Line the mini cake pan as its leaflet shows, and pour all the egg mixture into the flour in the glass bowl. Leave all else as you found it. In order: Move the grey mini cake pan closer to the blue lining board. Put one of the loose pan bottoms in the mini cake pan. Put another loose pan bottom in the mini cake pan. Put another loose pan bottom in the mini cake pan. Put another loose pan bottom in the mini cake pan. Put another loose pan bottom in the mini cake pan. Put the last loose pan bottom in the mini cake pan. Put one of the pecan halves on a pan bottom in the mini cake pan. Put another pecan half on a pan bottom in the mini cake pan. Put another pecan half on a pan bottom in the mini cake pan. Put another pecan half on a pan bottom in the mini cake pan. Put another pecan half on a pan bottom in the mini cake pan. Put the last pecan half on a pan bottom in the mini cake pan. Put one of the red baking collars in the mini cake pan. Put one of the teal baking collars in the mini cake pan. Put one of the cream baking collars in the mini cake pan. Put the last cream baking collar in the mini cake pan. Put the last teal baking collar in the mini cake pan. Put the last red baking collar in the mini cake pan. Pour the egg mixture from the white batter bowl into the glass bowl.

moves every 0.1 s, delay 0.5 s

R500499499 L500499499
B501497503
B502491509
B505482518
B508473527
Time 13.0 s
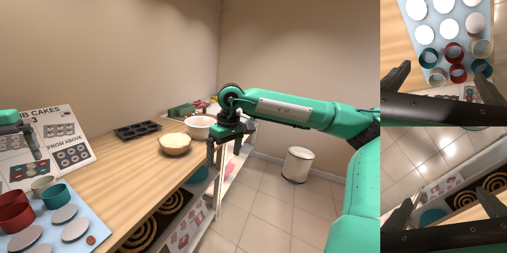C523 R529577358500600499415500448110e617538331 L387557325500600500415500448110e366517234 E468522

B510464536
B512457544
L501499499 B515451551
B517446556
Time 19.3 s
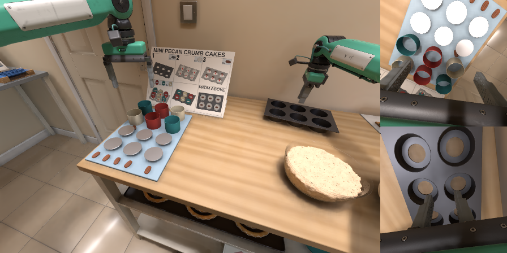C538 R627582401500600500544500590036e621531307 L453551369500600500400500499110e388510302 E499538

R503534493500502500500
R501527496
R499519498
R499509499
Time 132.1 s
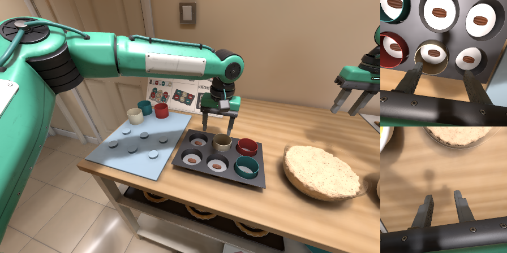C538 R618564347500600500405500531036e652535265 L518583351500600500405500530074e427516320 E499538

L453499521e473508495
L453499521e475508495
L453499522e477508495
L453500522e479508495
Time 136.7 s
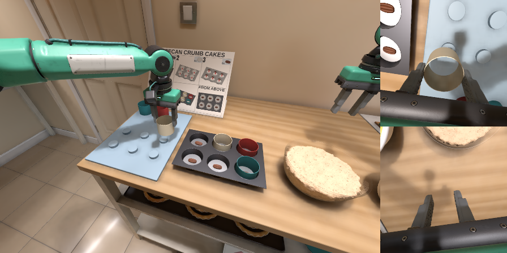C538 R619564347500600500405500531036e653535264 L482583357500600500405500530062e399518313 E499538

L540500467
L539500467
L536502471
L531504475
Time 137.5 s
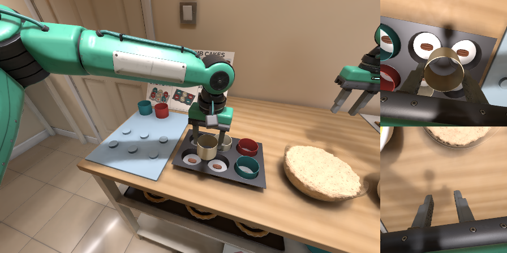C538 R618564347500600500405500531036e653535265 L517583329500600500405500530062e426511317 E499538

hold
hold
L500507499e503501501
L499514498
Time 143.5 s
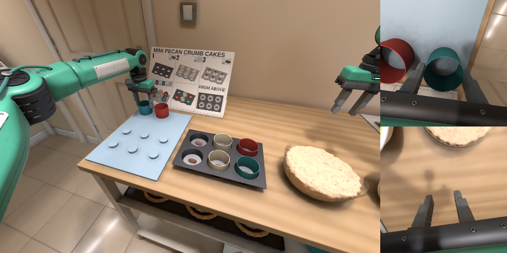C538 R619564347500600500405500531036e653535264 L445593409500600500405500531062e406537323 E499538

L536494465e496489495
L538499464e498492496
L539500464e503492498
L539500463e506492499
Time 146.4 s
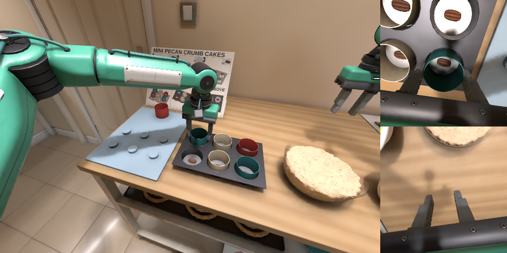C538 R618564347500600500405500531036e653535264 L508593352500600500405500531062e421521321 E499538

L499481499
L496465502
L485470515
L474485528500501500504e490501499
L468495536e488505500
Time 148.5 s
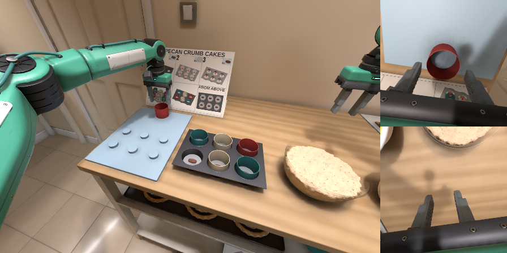C538 R619564347500600500405500531036e653535264 L466584402500600499405501531074e415530323 E499538

L499514500
L499518499500499500500
L499517498
L499511499
L499505499
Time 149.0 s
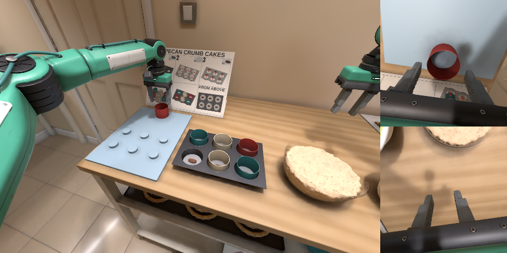C538 R619564347500600500405500531036e653535264 L467584402500600500405500531074e414531323 E499538

hold
L499500498
L499500499500500500486
hold
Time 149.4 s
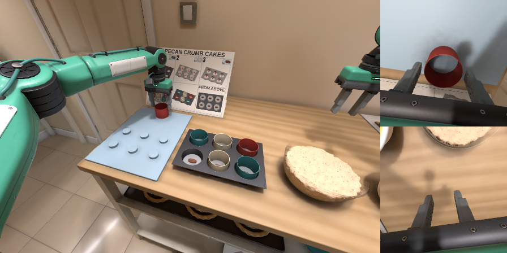C538 R619564347500600500405500531036e653535264 L466592402500600500405500530074e413534324 E499538

hold
hold
hold
hold
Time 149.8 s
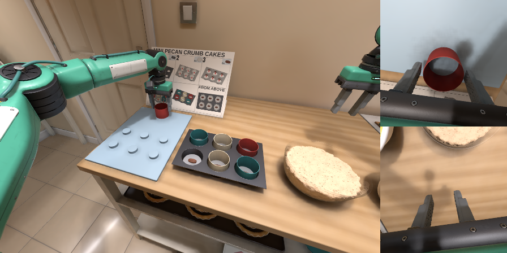C538 R619564347500600500405500531036e653535264 L466593402500600500405500530074e413535324 E499538

L502481494e503489497
L505464487
L512461474
L517470463
L520482457e489481489
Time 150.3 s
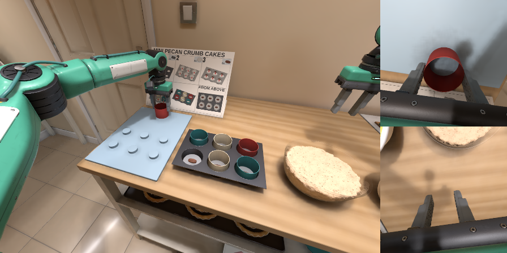C538 R619564347500600500405500531036e653535264 L466593402500600500405500530063e413535324 E499538

L523491453e490484490
L523496451e492488492
L524498451e495490493
L524500451e498490494
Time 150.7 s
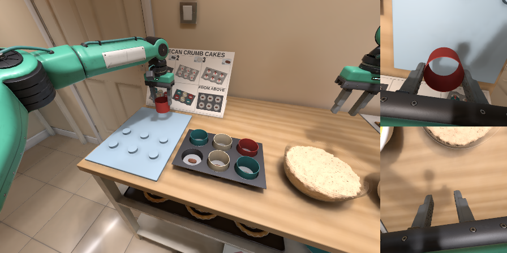C538 R619564347500600500405500531036e653535264 L472579392500600500405500530063e410525320 E499538

L524500451
L524500451
L523500451
L524501451e509489497
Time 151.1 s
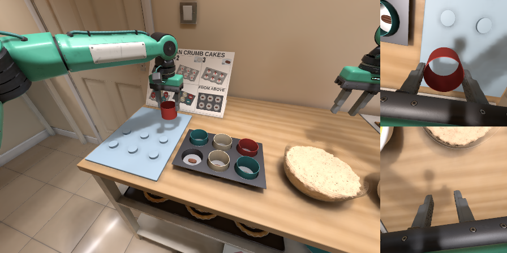C538 R619564347500600500405500531036e653535264 L482576371500600500405500531063e406518316 E499538

L523504452500500500500e512489498
L519514460e512496502
L514523470e511503505
L507517484
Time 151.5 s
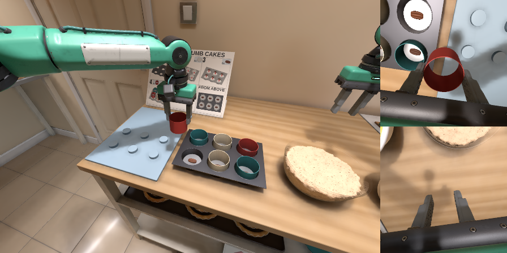C538 R618564347500600500405500531036e653535265 L493577350500600500405500530063e406514314 E499538

hold
hold
hold
L499507498
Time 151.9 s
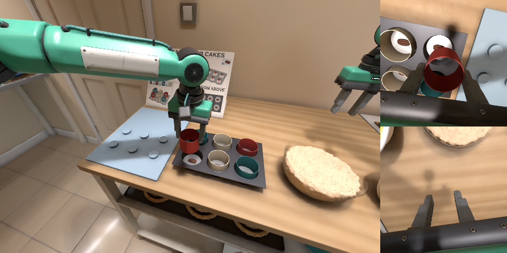C538 R618564347500600500405500531036e653535265 L501583333499600501405499530063e411511314 E499538

L500514498
L500518499
L499517499
L499512499
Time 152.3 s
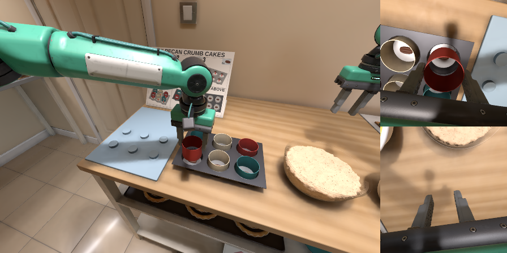C538 R618564347500600500405500531036e653535265 L502584332500600500405500530063e412511314 E499538

L499506499500500500508
hold
hold
hold
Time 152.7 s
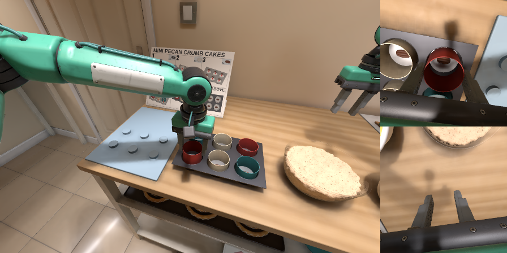C538 R618564347500600500405500531036e653535265 L502591331500600500405500531063e412515316 E499538

L499480499e499490495
L497461499e495482489
L485456497500498499500
L471463495500497500500
L457475493500495500500
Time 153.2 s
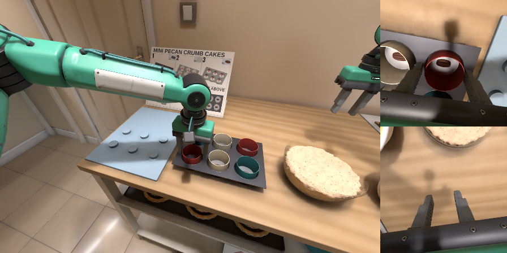C538 R618564347500600500405500531036e653535265 L502593331500600500405500531071e412516317 E499538

L449487492500494500500e454499477
L445493491500494500500e452502474
L445494491500494500500e453506473
L446494491500494500500e455509471
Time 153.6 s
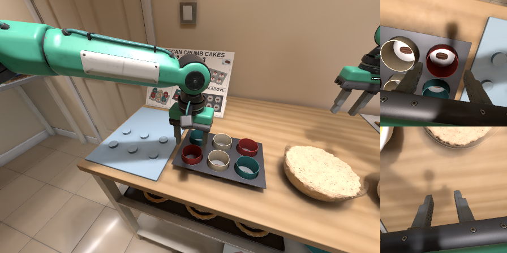C538 R618564347500600500405500531036e652535265 L497578331500600500404500529071e405509310 E499538

L446494492499494501500e457511469
L445493492499493501500e459514468
L445493491500493501500e460516466
L445494491500494500500e464518465
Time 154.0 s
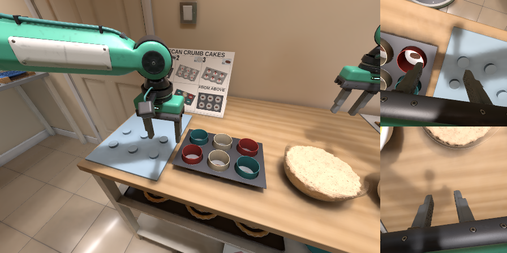C538 R618564347500600500405500531036e653535265 L476573328501600501402500520071e384510299 E499538

L446494492500494500500e466521464
L446494492500494501500e469523464
L446494492500494501500e472524464
L445493492500493501500e475525465
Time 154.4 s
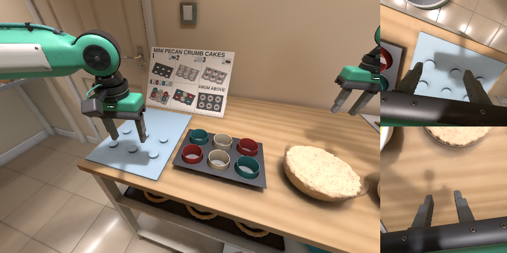C538 R619564347500600500405500531036e653535265 L452570325501600500401500511071e364515284 E499538

L446493492500493501500e479525467
L449494492499494500500e483525470
L455495493499495501500e487521475
L473496496500497501500
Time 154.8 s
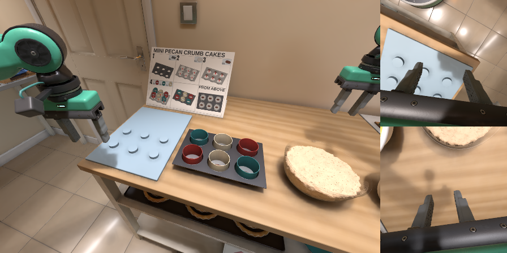C538 R619564347500600500405500531036e653535265 L429567322501600501400501501071e350526267 E499538

hold
L500499500
hold
hold
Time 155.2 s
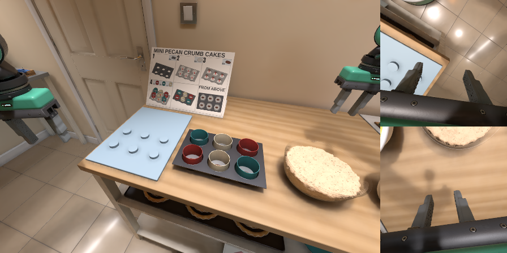C538 R619564347500600500405500531036e653535265 L406565319501600500400501492071e342537253 E499538

hold
B500500497
B500499486
B499498471
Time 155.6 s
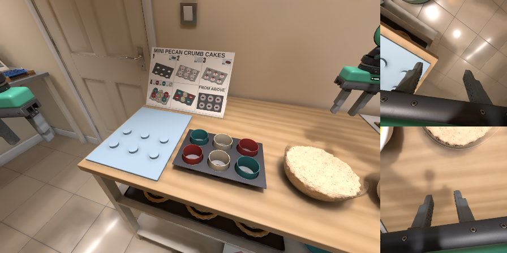C538 R619564347500600500405500531036e653535265 L401564318501600500400501490071e341538252 E499538

B499497458
B499497447
B499496437
B498496431
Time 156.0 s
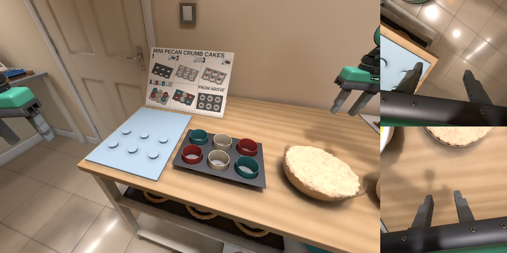C538 R619564347500600500405501531036e653535267 L402564318501600500400501490071e341538250 E499538

B498496429
B498496430
B498496434
B499497442
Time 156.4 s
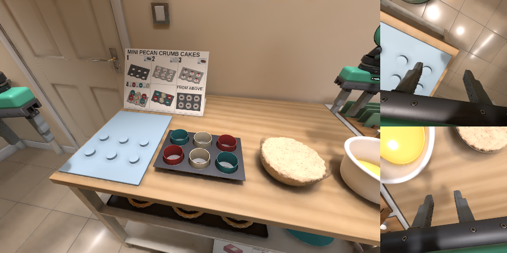C538 R619564347500600500405500531036e653535265 L402564318500600500400500490071e342538252 E499538

B499497452
B499498464
B500499479
hold
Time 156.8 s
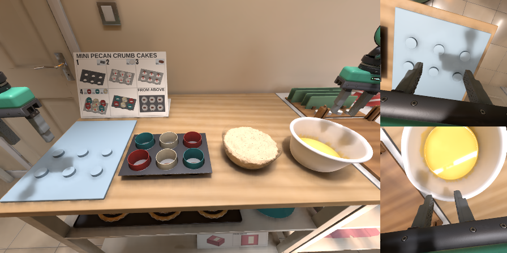C538 R619564347500600500405500531036e653535265 L402564318500600500400500490071e341538252 E499538

hold
hold
hold
hold
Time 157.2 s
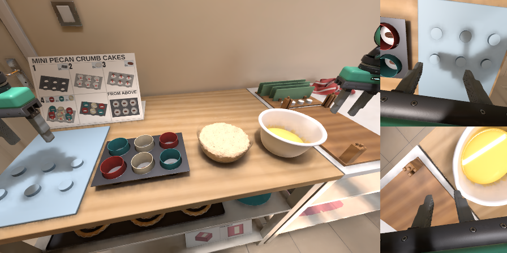C538 R619564347500600500405500531036e653535265 L401564318500600500400500490071e341538252 E499538

hold
R483500500500496497497
R465502500500492493500
R455502501500490491500
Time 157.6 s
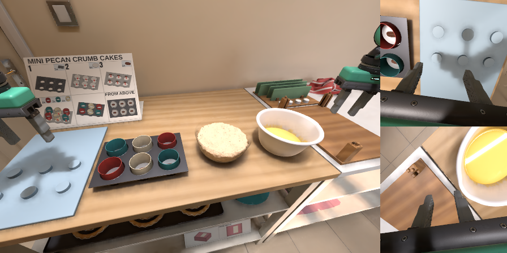C538 R619564347500600500405500531036e653535265 L402564318500600500400500490071e341538252 E499538

R452502501499489491500e481479526
R451502501499489491500e477476528
R451502501500489490500
R452502501500488491500
R452502501499488491500
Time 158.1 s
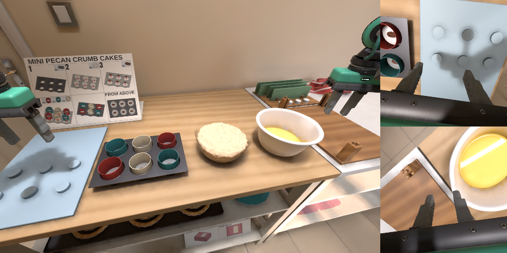C538 R609565348507600500403507523033e649531271 L402564318500600500400500490071e341538252 E499538

R452502501499489491500e464479532
R451502501500489491500e460477530
R454501501500489492500e456472524
R461502501499491493500e459475519
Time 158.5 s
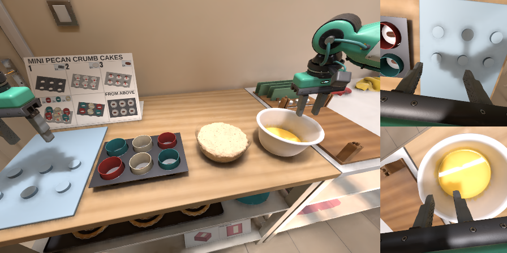C538 R587566349522598501403522506033e639522284 L402564318500600500400500490071e342538252 E499538

R478500500500495496500
R494500499
hold
hold
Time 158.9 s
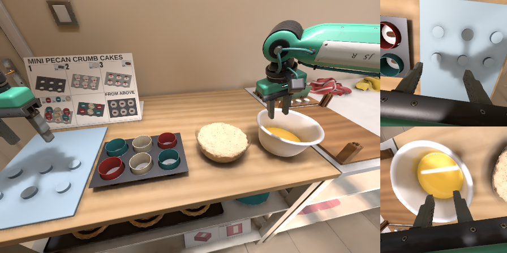C538 R566567350535593505407536489033e621511296 L402564318500600500400500490071e342538252 E499538

hold
hold
hold
R502500500
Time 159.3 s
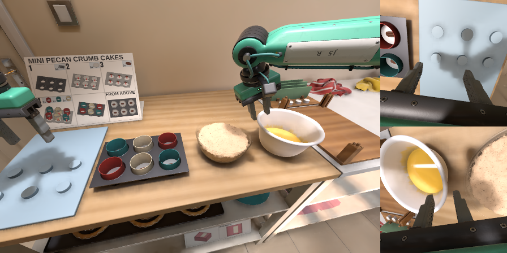C538 R558568350540591507410541483033e616508299 L402565318500600500400500490071e342538252 E499538

hold
R502499499
hold
hold
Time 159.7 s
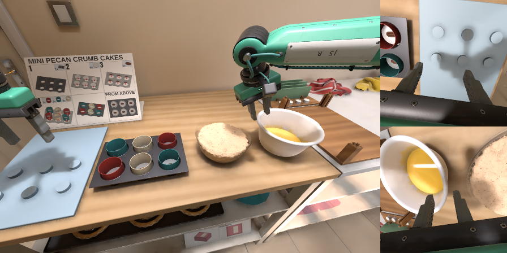C538 R558568350540591508410540483033e616508299 L402565318500600500400500490071e342538252 E499538

R505512494
R510524490
R514531494
R515532500e510514502
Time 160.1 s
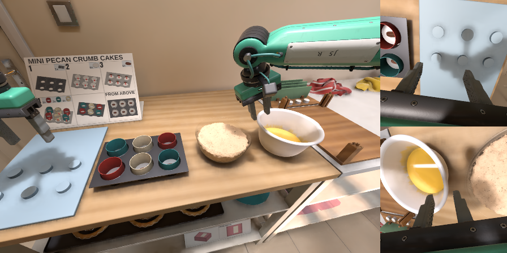C538 R558568350540592507410540483033e616508299 L402565318500600500400500490071e342538252 E499538

R515531502
R513528501
R510521501
R506513500
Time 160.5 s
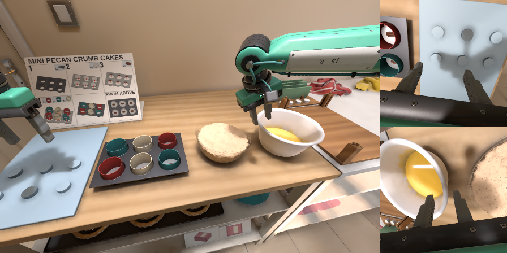C538 R561575348540591508410540483033e620512299 L402565318501600500400501490071e342538252 E499538

R503505499
R501501499
hold
R501500499500500500467
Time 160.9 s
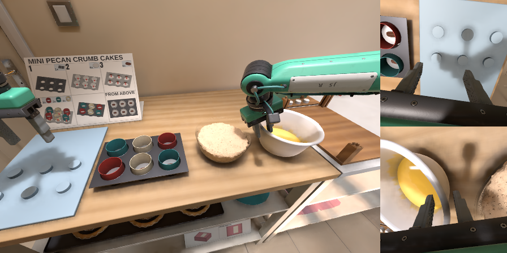C538 R567588349540591507410540483033e624518299 L402565318500600500400500490071e342538252 E499538

hold
hold
R500498499
hold
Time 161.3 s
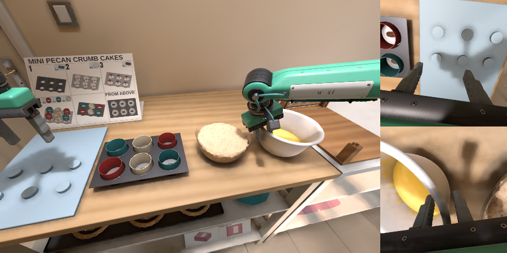C538 R568591349540591507410540483033e624519300 L402565318500600500400500490071e342538252 E499538

hold
hold
hold
R501497499
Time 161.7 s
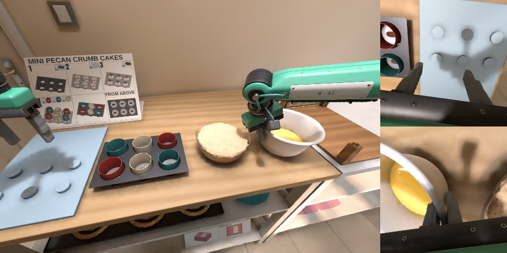C538 R568591349539592507410540483012e624519299 L402565318500600500400500490071e342538252 E499538

hold
hold
R500497499
hold
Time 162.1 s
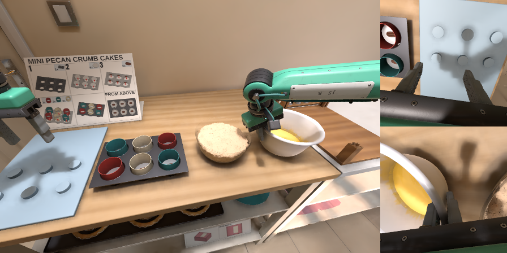C538 R568591349539592507410539483012e624519299 L402565318500600500400500490071e342538252 E499538

R500496499
R501487499
R501475499
R499461499e495483493
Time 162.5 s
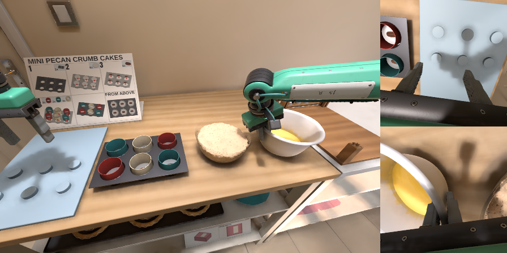C538 R568591349538592507410539483012e625519299 L402565318500600500400500490071e342538252 E499538

R497454499e493480492
R491453500501502499500e489480496
R483456503501504501500e484481501
R473463505501505503500e478483506
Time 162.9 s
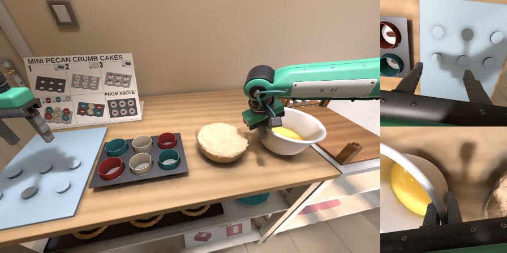C538 R568586349538592507410539483012e625518298 L402565318500600500400500490071e342538252 E499538

R464471506501507505500e473486511
R459479507501508506500e470489515
R455486508502509507500e469492516
R454491509502510507500e468494517
